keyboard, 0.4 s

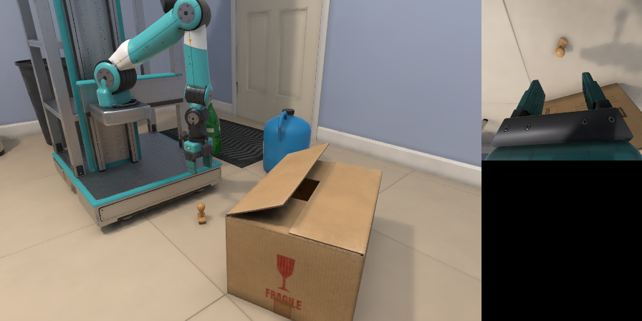R -150 447 1010, -1 100 0, 63 0 78, 65. Camera 674, 0 39 92, 100 0 0

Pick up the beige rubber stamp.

> f37
